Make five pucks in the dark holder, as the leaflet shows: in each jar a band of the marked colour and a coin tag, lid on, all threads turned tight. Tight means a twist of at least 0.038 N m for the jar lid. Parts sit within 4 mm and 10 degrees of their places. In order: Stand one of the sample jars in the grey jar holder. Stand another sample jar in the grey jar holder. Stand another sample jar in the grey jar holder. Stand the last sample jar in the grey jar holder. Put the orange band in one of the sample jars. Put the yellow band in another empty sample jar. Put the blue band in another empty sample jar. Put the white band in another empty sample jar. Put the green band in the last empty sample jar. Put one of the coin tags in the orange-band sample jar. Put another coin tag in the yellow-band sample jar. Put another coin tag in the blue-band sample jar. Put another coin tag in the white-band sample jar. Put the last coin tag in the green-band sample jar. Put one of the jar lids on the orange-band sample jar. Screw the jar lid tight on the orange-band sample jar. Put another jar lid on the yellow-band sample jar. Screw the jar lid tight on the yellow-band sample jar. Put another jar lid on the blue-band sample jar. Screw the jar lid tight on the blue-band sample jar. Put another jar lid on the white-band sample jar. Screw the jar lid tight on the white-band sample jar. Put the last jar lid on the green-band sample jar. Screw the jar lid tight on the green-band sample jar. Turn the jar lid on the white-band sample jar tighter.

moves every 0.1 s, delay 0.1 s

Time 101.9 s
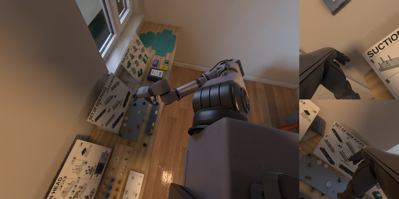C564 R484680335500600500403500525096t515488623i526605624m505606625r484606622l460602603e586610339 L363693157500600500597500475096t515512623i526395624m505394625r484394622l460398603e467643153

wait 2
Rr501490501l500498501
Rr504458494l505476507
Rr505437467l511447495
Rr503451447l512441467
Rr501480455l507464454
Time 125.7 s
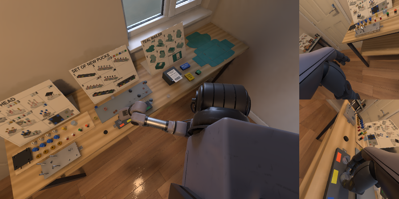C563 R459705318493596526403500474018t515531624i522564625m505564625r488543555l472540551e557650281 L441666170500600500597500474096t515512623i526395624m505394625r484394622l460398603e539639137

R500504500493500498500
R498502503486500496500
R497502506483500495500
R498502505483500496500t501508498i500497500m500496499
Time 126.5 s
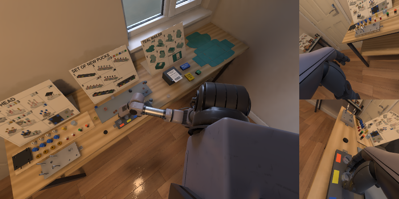C563 R458706319500600500403500474020t514528625i522564625m505564625r488543555l472540551e555649296 L441666170500600500597500474096t515512623i526395624m505394625r484394622l460398603e539639137

Rt500499500m500502500
Rt500498500i500503500m500503500
Rt500497500i500503500
Rt500498500i500502500
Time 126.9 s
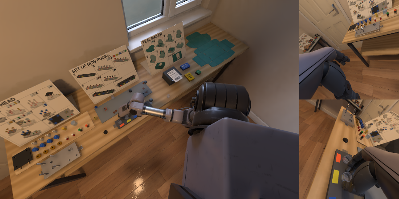C563 R458706319500600500403500474025t514526624i522566625m505567625r488543555l472540551e555649297 L441666170500600500597500474096t515512623i526395624m505394625r484394622l460398603e539639137

Rm500501500r500498504l500499503
Rr500499505l501498505
Ri500501501m500501501r500499506l501498506
Rr500499506l500499505
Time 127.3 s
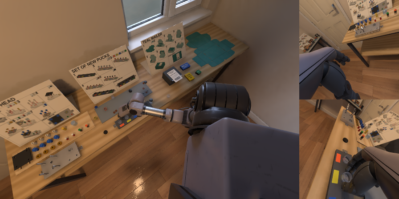C563 R458706319500600500403500474028t514525624i522568625m505568625r488542560l473538555e555649297 L441666170500600500597500474096t515512623i526395624m505394625r484394622l460398603e539639137

Rt501500500i500501500r500499505
Rr500499503l500500502
R500499500i500501500
R500490500r500500501
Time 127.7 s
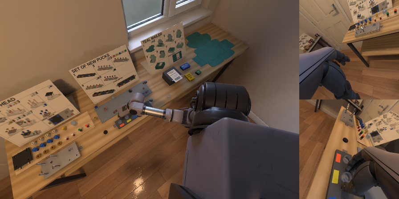C563 R458706319500600500403500474029t515525624i522569625m505569626r489540565l473538559e555649297 L441666170500600500597500474096t515512623i526395624m505394625r484394622l460398603e539639137

R501482501
R508486509500499500500
R516494519500497500500
R525498529500496500500
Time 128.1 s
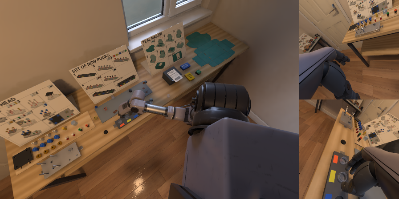C563 R461701321500600500404500473029t515525624i523570625m505569626r489540566l473538559e558647300 L441666170500600500597500474096t515512623i526395624m505394625r484394622l460398603e539639137

R530499536500495500500
R533500539500494500500
R532500540500494500500
R532501539499495500500
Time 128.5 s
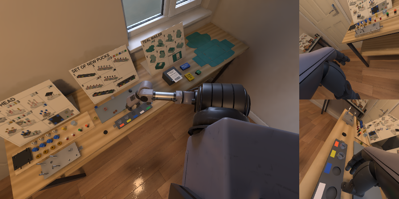C564 R473703336500600501406500465029t515525624i523570625m505569626r489540566l473538559e569639320 L442669169500600500597500475096t515512623i526395624m505394625r484394622l460398603e539642136

R532503538499495500500
R527504532500495500500
R519505523500497500500
R510504511
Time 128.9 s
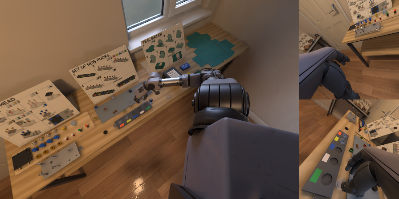C564 R486704352500600500409500458029t515525624i523570625m505569626r489540566l473538559e576622339 L442669169500600500597500475096t515512623i526395624m505394625r484394622l460398603e539642136

R503501503
hold
hold
R499504496
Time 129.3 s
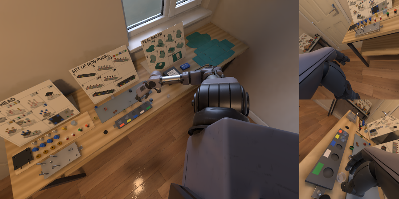C563 R488702354500600500409500458029t515525624i523570625m505569626r489540566l473538559e577616341 L441666170500600500597500474096t515512623i526395624m505394625r484394622l460398603e539639137

R499508493500499500500
R499511494
R500512498
R500508500
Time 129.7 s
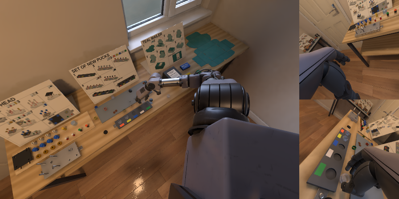C563 R488706352500600500409500458029t515525624i523570625m505569626r489540566l473538559e576620338 L441666170500600500597500474096t515512623i526395624m505394625r484394622l460398603e539639137

R500504500
hold
hold
Rt500501500i500498500m500498499
Rt500504500i500495500m500494500
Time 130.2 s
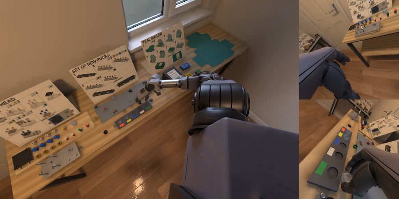C563 R488708352500600500409500458029t515525624i523570625m505569626r489540566l473538559e575623336 L441666170500600500597500474096t515512623i526395624m505394625r484394622l460398603e539639137

hold
Rt500504500i500495500m500495500
Rt500499500i500495500m500499499
Ri500495500
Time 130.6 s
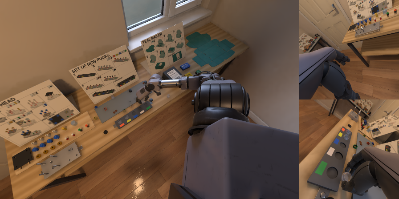C563 R488707352500600500409500458021t515528624i522565625m505564626r489540566l473538559e575622336 L441666170500600500597500474096t515512623i526395624m505394625r484394622l460398603e539639137

Rt500504499i500499499m500498499
Rt501510498i500499499m500496499r500500498l500500498
Rt501509498r500500497
Rt501505499r500500497l500500497
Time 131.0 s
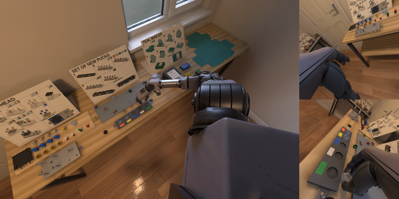C563 R488707352500600500409500458020t515528624i522563625m505563625r489540566l473538559e575622336 L441666170500600500597500474096t515512623i526395624m505394625r484394622l460398603e539639137

Rt500506499i500497499r500500497
R500501500r500500497l500500498
Rr500500497l500500498
hold
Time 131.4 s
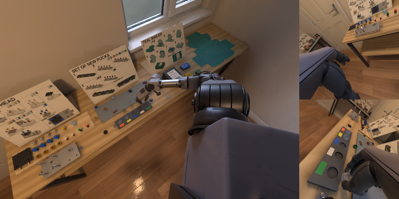C563 R488707352500600500409500458019t515528624i522563625m505562625r489540561l473538556e575622336 L441666170500600500597500474096t515512623i526395624m505394625r484394622l460398603e539639137

Rr500501498l500501498
R500500500l500501499
R500497500r500501500
R499491498501501500500m500496499
R492479487504505500500t501508498i500497499m500495498
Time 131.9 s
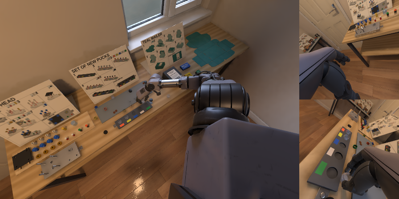C563 R488707352500600500409500458019t515529624i522563625m505562625r488541559l473538554e575622336 L441666170500600500597500474096t515512623i526395624m505394625r484394622l460398603e539639137

R483471474508510501500
R477479463510513502500t501510497i500495499m500494498r500501498l500501499
R473490458512516504500
R472498459513516504500
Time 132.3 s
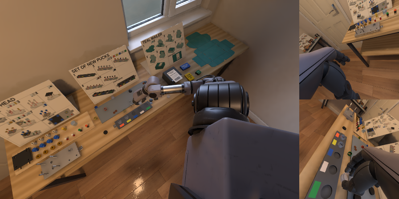C564 R481700342500599510405503469018t515529624i522563625m505562625r488542559l473539553e579630328 L442669169500600500597500475096t515512623i526395624m505394625r484394622l460398603e539642137

R475506464512514504500t501511498r500500498l500501498
R482508474509510503500
R491506486
hold
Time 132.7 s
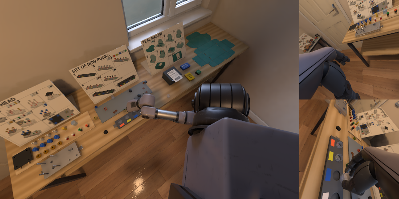C563 R471699328498596526400500490018t515529624i522563625m505562625r488542556l472540551e571646291 L441666169500600500597500474096t515512623i526395624m505394625r484394622l460398603e539639137

hold
R501500500500501500500
R500500499
R500500499500500500500
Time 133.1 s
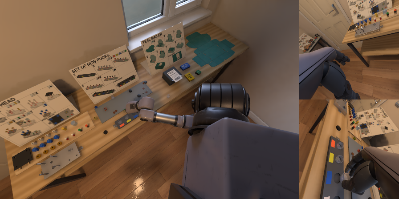C564 R470702327498596528400500491018t515529624i522563625m505562625r488542556l472540551e570649288 L442669169500600500597500475096t515512623i526395624m505394625r484394622l460398603e539642137

R500504499502499501500
R500511495505499503500
R500515493506499503500
R500511496
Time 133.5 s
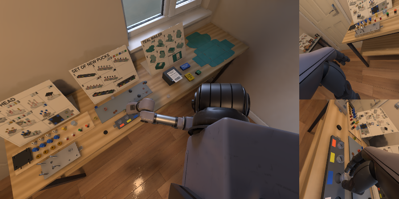C564 R470704326496595531400499490018t515529624i522563625m505562625r488542556l472540551e570649285 L442669169500600500597500475096t515512623i526395624m505394625r484394622l460398603e539642137

R500507499501500501500
R500505499
R500504498496500500500
R499502502489500499500
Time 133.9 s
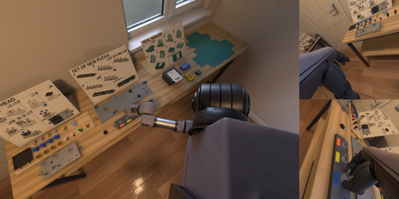C563 R471705325494594534401497490018t515529624i522563625m505562625r488542556l472540551e570647281 L441666170500600500597500474096t515512623i526395624m505394625r484394622l460398603e539639137

R500502505484500498500
R500502505482500498500
R500502504485500499500t501506498i500498499m500496498
R500501503492500499500t500501500i500499500m500499500
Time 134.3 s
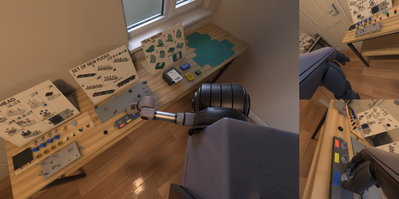C564 R470709326496599514401497490018t514529624i522562625m505562625r488542556l472540551e570648294 L442669169500600500597500475096t515512623i526395624m505394625r484394622l460398603e539642137

Rt500499500i500501500m500501500
R500502500
Rt500499500i500501500m500502500
Ri500502500
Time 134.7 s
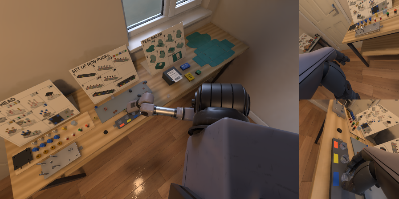C563 R470706327497600506400497491020t514527625i522563625m505563625r488542556l472540551e570645299 L441666170500600500597500474096t515512623i526395624m505394625r484394622l460398603e539639137

Rt500495500i500505500m500505500
Ri501506500m500505500r500498504l500498504
Rt500495500r500497506l500499504
Ri500502500r500498506l500499505
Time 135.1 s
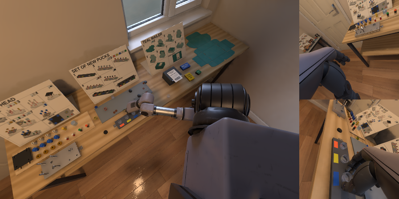C563 R470706327497600507400498491027t515525624i522568625m505568625r488542557l472539552e570645299 L441666170500600500597500474096t515512623i526395624m505394625r484394622l460398603e539639137

Rt501497500r500500506l500499505
hold
hold
Rr500500501l500500501
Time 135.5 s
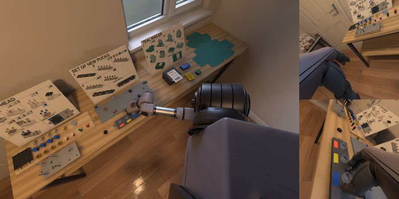C563 R470706327497600507400498491031t515523624i523570625m505569625r489540565l473538558e570645299 L441666170500600500597500474096t515512623i526395624m505394625r484394622l460398603e539639137

hold
R501496499
R501486499t500499501
R505482503500495500500t500502500
R516489509500486499500
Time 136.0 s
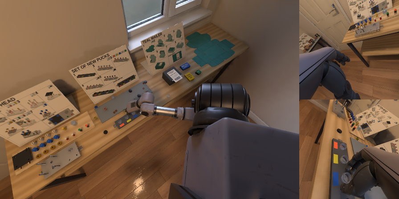C563 R471704326497600507400498491033t515521624i523570625m505569625r489540566l473538559e571644300 L441666170500600500597500474096t515512623i526395624m505394625r484394622l460398603e539639137

R529497517500475498500
R541499524499463497500
R547499529499457497500
R549499530499455497500
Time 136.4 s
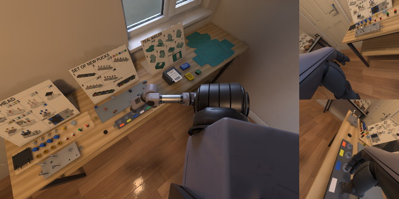C563 R482701333498600506410501456031t515524624i523570625m505569625r489540566l473538559e580630323 L441666170500600500597500474096t515512623i526395624m505394625r484394622l460398603e538639137

R549499529499455497500
R548499528498455497500
R549499529498454497500
R550499529498454497500
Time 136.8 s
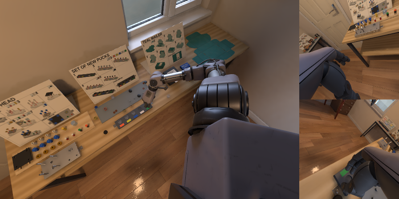C563 R504701345498600504458503409031t515524624i523570625m505569625r489540566l473538559e578609346 L441666170500600500597500474096t515512623i526395624m505394625r484394622l460398603e539639137

R549500528498456497500
R550502529499454498500
R545504527499458498500
R536505521499468497500
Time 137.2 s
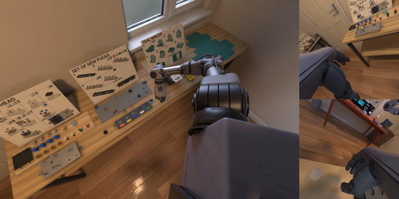C563 R526701358498600501526502403031t515524624i523570625m505569625r489540566l473538559e575607349 L441666170500600500597500474096t515512623i526395624m505394625r484394622l460398603e539639137

R524504513500478498500
R512503506500489499500
hold
hold
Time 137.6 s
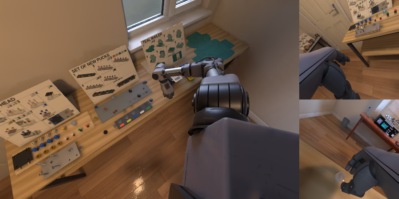C563 R537702364500600500557500418031t515524624i523570625m505569625r489540566l473538559e576609347 L441666170500600500597500474096t515512623i526395624m505394625r484394622l460398603e539639137

hold
R505503501
R508507502
R506511502
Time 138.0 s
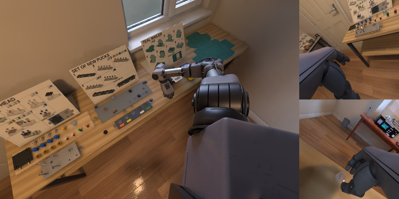C563 R538703364500600500557500418031t515524624i523570625m505569625r489540566l473538559e576610346 L441666170500600500597500474096t515512623i526395624m505394625r484394622l460398603e539639137

R502512500
R500509499
R500505500
hold
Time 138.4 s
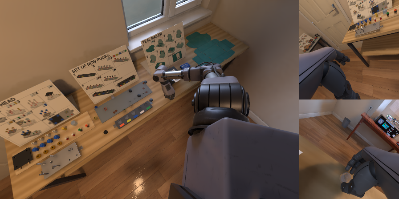C563 R539707364500600499557500418031t515524624i523570625m505569625r489540566l473538559e575615343 L441666170500600500597500474096t515512623i526395624m505394625r484394622l460398603e539639137

hold
Rt500501500i500499500m500498500
Rt500504500i500496500m500495500
hold
Rt500504500i500496500m500495500
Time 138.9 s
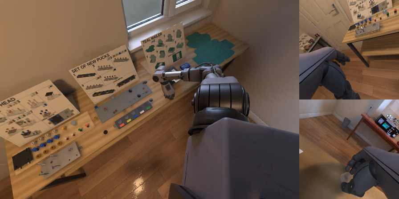C563 R539708364500600500557500418027t515525624i522568625m505567625r489540566l473538559e575615343 L441666170500600500597500474096t515512623i526395624m505394625r484394622l460398603e539639137

Rt500504500i500496500m500495500
Rt499499500i500496500m500500499
Ri500498500m500501500
Rt500505499m500497499
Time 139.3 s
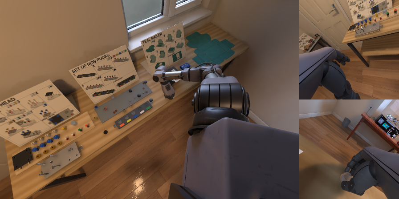C563 R539708364500600500557500418022t515527625i522564625m505563626r489540566l473538559e575615343 L441666170500600500597500474096t515512623i526395624m505394625r484394622l460398603e539639137

Rt501511498i500498499m500494499r500500497l500500498
Rt501507499i500500499m500496499
Rt501507499i500498500r500500497l500500497
Rt501507498i500497499m500496498r500500497
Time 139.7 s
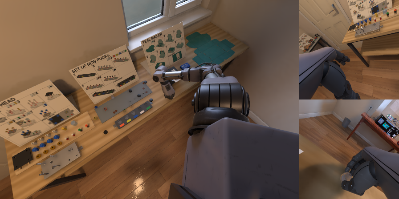C563 R539708364500600500557500418020t515528624i522564625m505563625r489540563l473538558e575615343 L441666170500600500597500474096t515512623i526395624m505394625r484394622l460398603e539639137

Rt501508498l500500498
Rm500495498r500500497l500500498
Rt500508498r500501497l500500498
Rl500501498
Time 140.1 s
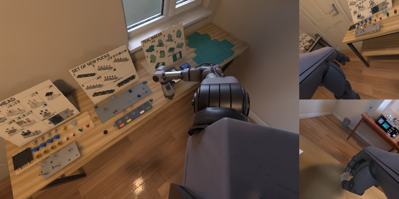C563 R539708364500600500557500418019t516528624i522564625m505563625r489540560l473538555e575615343 L441666170500600500597500474096t515512623i526395624m505394625r484394622l460398603e539639137

Rr500501498l500501498
hold
R500497500
R498492499501501500500r500501499l500501499
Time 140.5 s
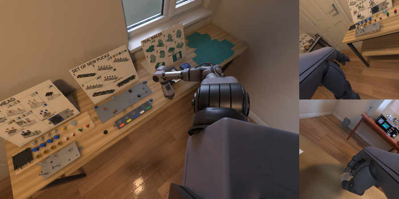C563 R539708364500600500557500418019t516529624i522564625m505563625r488541557l473539553e575615343 L441666170500600500597500474096t515512623i526395624m505394625r484394622l460398603e539639137

R488487494501506501500
R476484488501512503500
R463485481501519505500t500509498l500501499
R455487476501525507500t500510497i500496499m500494498
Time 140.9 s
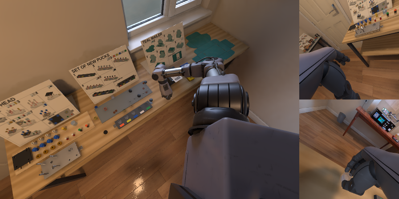C563 R532702361497600502546503411019t516529624i522563625m505563625r488542556l472540552e576609347 L441666170500600500597500474096t515512623i526395624m505394625r484394622l460398603e539639137

R451491474501527508500
R450495474500527509500t501511497m500493497
R449498473499527509500
R450500473498527509500
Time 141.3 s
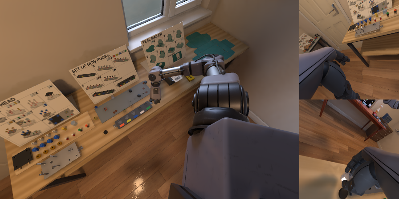C563 R510698350488599507507508401018t515529624i522563625m505563625r488542556l472541551e576606349 L441666170500600500597500474096t515512623i526395624m505394625r484394622l460398603e539639137

R449501474498527510500
R451501475498526510500
R458501478498521509500
R470502484498516507500
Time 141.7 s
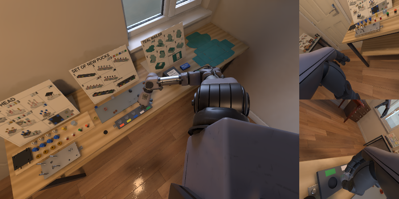C563 R488699339479597510468503405018t515529624i522563625m505563625r488542556l472541551e575617341 L441666170500600500597500474096t515512623i526395624m505394625r484394622l460398603e539639137

R484502492499509504500
R495501497
R499500500
hold
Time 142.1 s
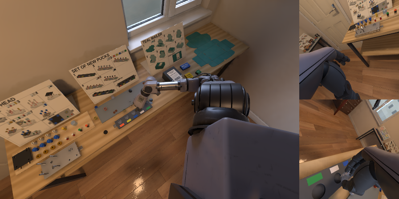C563 R482699336476596512458500409018t515529624i522563625m505563625r488542556l472541551e575624334 L441666170500600500597500474096t515512623i526395624m505394625r484394622l460398603e539639137

R500501500
R502508499
R504514498
R503512498
R501508499
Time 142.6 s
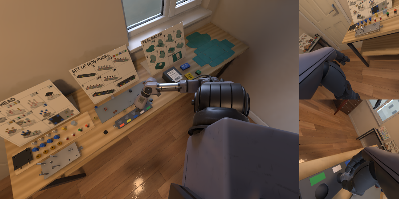C563 R483702335475596512458500409018t515529624i522563625m505563625r488542556l472541551e575626332 L441666170500600500597500474096t515512623i526395624m505394625r484394622l460398603e539639137

R501505500
R502504499500500499500
R500503500497500493500
R497502502494500487500
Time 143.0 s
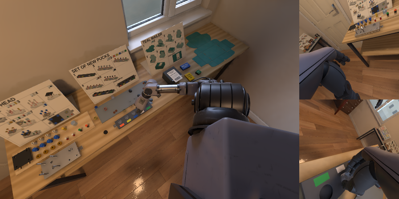C563 R484705335476596512458500409018t515529624i522563625m505563625r488542556l472541551e574628330 L441666170500600500597500474096t515512623i526395624m505394625r484394622l460398603e539639137

R494502503492500484500
R495502502493500484500t501507498i500497499m500494498
R497501501496500490500t500502500i500499500m500498500
Rt499500500i500501500m500501500
